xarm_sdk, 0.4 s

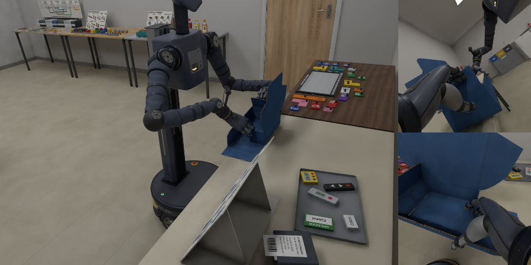R 427 -74 805, -9 57 -81, 100 2 -9, 88, tips 15 -9 124, 22 94 126, 11 95 125, -18 99 121, -28 91 108. L 426 164 843, 3 -81 -59, 2 59 -81, 66, tips 16 -6 125, 21 -88 125, 4 -86 125, -12 -89 122, -28 -90 109. Base. Camera 986 -1339 1543, -48 73 -48, 85 52 -6
right.set_servo_cartesian([426.5, -74.4, 805.0, -173.4, -35.0, 87.2])
right.set_gripper_position(784)
right.move_thumb(15.5, -8.8, 124.1)
right.move_index(22.3, 94.1, 125.6)
right.move_middle(11.3, 95.4, 124.8)
right.move_ring(-18.0, 99.3, 120.7)
right.move_little(-27.7, 91.4, 108.4)
left.set_servo_cartesian([425.6, 163.8, 843.1, -126.2, 1.8, -179.3])
left.set_gripper_position(587)
left.move_thumb(15.5, -5.8, 124.8)
left.move_index(21.2, -88.0, 125.0)
left.move_middle(4.1, -86.3, 125.0)
left.move_ring(-12.5, -88.6, 121.8)
left.move_little(-27.6, -90.1, 108.8)
base.move(0.0, 0.0, 0.0)

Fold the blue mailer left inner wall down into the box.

right.set_servo_cartesian([424.2, -74.5, 792.4, -169.5, -35.5, 84.7])
right.set_gripper_position(764)
right.move_thumb(14.9, -6.8, 124.7)
right.move_index(21.3, 93.8, 125.4)
right.move_middle(3.6, 95.4, 125.0)
right.move_ring(-12.4, 90.0, 121.6)
right.move_little(-27.7, 91.9, 108.2)
left.set_servo_cartesian([428.6, 140.8, 832.8, -136.7, 6.2, -179.3])
left.set_gripper_position(601)
left.move_thumb(15.5, -5.9, 124.8)
left.move_index(21.1, -88.0, 125.9)
left.move_middle(4.1, -89.3, 125.7)
left.move_ring(-12.5, -88.4, 121.8)
left.move_little(-27.6, -90.2, 109.4)
base.move(0.0, 0.1, 0.0)
